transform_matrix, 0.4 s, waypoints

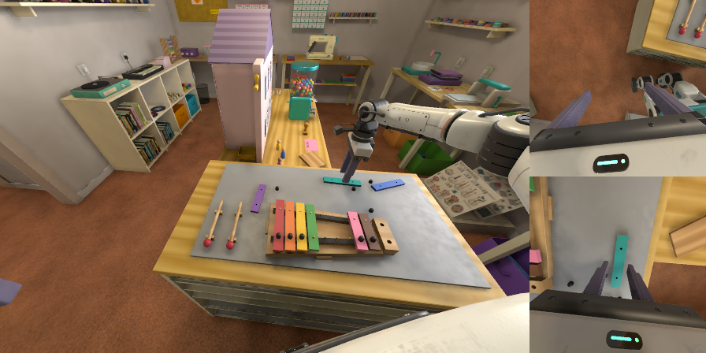R 563 -449 55, 0 0 -100, 91 -40 0, 45. L 293 372 259, 0 0 -100, 0 -100 0, 128. Base. Head -14 44. Camera 150 -20 534, 70 -17 -70, -24 -97 0
right matrix: 0.405 0.914 -0.001 0.563 0.914 -0.405 0.004 -0.449 0.004 -0.003 -1.000 0.055; gripper: 0.045
left matrix: 1.000 0.000 0.000 0.293 0.000 -1.000 0.000 0.372 0.000 0.000 -1.000 0.259; gripper: 0.128
base: 0.000 0.000 0.000
head: -0.244 0.768

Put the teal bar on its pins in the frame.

right matrix: 0.402 0.916 0.003 0.567 0.916 -0.402 0.003 -0.451 0.004 0.002 -1.000 0.027
